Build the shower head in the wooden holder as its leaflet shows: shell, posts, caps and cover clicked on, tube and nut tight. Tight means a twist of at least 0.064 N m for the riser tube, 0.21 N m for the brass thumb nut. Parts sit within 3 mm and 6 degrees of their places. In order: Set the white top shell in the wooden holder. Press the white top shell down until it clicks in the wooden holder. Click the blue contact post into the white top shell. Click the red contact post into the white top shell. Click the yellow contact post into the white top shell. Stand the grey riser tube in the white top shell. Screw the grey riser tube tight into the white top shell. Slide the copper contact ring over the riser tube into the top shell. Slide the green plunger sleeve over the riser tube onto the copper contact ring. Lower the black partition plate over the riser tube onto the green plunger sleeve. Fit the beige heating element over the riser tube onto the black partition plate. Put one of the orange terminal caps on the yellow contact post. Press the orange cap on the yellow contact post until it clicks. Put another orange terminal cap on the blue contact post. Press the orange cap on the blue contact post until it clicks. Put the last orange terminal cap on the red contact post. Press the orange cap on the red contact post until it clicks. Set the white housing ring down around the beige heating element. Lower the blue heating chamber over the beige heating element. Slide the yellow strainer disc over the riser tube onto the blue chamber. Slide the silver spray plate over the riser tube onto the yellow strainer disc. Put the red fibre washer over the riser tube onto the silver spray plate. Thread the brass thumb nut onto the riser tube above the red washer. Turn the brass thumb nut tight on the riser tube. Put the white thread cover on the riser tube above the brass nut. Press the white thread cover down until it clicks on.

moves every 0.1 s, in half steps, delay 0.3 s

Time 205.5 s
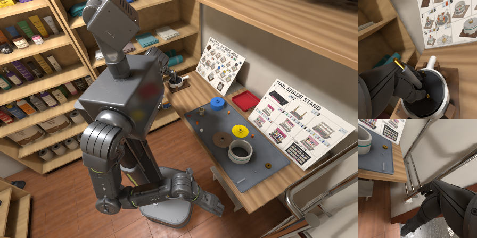C549 R507696306500600500596500472081t513490603i518589604m503590605r489590602l476588586e412671307 L466715550523597496468504405023t513478605i520443606m505442605r492464547l482465543e422654463

Lr500501504l500500502
Lr500501503l501502503
Lr500502504l500501503
L503490496i500500499r500501504
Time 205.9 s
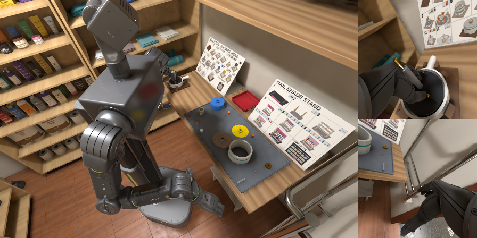C549 R507696306500600500596500472081t513490603i518589604m503590605r489590602l476588586e412671307 L466715550523597496468503405029t513481605i520440606m505439605r492464547l482465543e422654463

L503472496l500500501
L502442498r500499503l500500501
L502406498r500500502l500500501
L503374494502502502500l500500501
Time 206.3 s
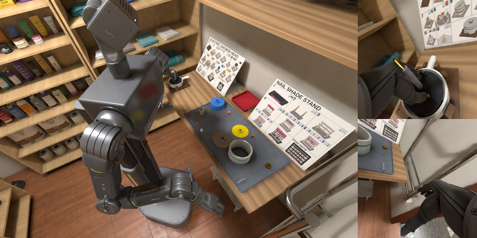C549 R507696306500600500596500472081t513490603i518589604m503590605r489590602l476588586e412671307 L466714550522597496468503405032t513483605i520438606m505438605r492466552l482466546e422654463

L504356488500506502500l500500501
L515366472500518500500t500506500i500495500m500494500l501501503
L529400448498536500500t500509500i500491500m500491500e464468494
L540440425498552500500l500500501e482494483
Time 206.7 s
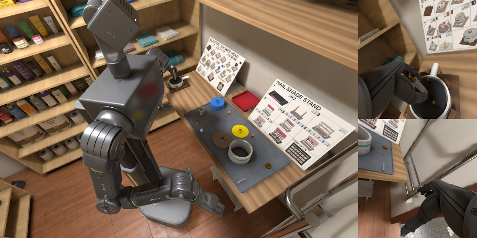C549 R507696306500600500596500472081t513490603i518589604m503590605r489590602l476588586e412671307 L467702550522597496468504405032t513483605i520438605m505438605r492466555l481466547e417650463

L547470412498560500500e491506478
L549488407498562498500
L551498407498564498500l501500501
L549504407496564499500
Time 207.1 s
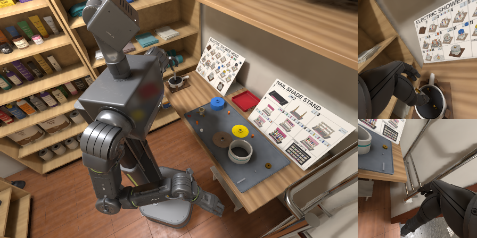C549 R507696306500600500596500472081t513490603i518589604m503590605r489590602l476588586e412671307 L471683541520598492449503414048t513490605i520430605m505430605r492466555l482467550e411645461

L549508407496564499500
L549512407496564499500
L551516407496564499500
L551518407496562499500
